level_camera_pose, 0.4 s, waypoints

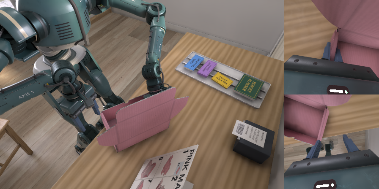R -185 586 400, 18 98 -10, -51 0 -86, 70. L 95 694 482, 28 82 -51, -88 1 -47, 9. Base. Camera 744, 0 75 66, 100 0 0
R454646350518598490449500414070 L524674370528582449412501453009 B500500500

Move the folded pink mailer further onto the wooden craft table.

L524678369527581449411501454024
